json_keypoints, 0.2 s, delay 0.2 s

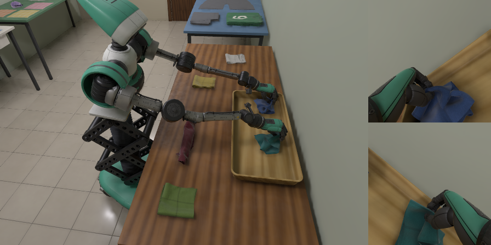R 819 -110 823, 40 4 -91, 91 9 40, 0, tips 16 42 123, 21 57 125, 4 57 125, -13 52 122, -27 54 109. L 823 164 819, 40 -1 -92, -92 2 -40, 0, tips 15 -42 123, 21 -55 126, 3 -54 125, -13 -49 122, -28 -50 109. Base. Camera 513 -1021 1680, -12 74 -66, 99 14 -3
{"right": {"points": [770.6, -114.8, 932.3, 809.9, -111.3, 818.5, 828.1, -109.4, 826.6], "thumb": [16.2, 42.2, 123.1], "index": [21.1, 57.1, 125.4], "middle": [4.4, 56.7, 125.1], "ring": [-12.9, 51.6, 121.7], "little": [-27.5, 53.7, 109.4]}, "left": {"points": [775.6, 164.8, 928.8, 813.9, 164.4, 814.6, 832.3, 164.0, 822.6], "thumb": [15.2, -41.9, 123.3], "index": [20.9, -55.3, 126.2], "middle": [3.5, -53.7, 124.7], "ring": [-12.8, -48.7, 121.9], "little": [-27.6, -50.3, 109.1]}, "base": [0.0, 0.0, 0.000]}

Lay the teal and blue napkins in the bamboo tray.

{"right": {"points": [770.6, -115.0, 926.0, 807.3, -112.5, 811.4, 825.7, -110.7, 819.0], "thumb": [16.0, 46.2, 121.8], "index": [20.8, 53.1, 124.1], "middle": [3.7, 55.5, 124.8], "ring": [-12.9, 52.4, 121.7], "little": [-27.4, 53.7, 109.4]}, "left": {"points": [775.0, 163.2, 922.9, 811.2, 162.6, 808.1, 829.7, 162.2, 815.6], "thumb": [16.3, -47.2, 122.0], "index": [20.3, -48.4, 123.8], "middle": [3.7, -52.1, 123.9], "ring": [-12.8, -48.6, 121.9], "little": [-27.5, -50.3, 109.1]}, "base": [0.0, -0.1, 0.000]}
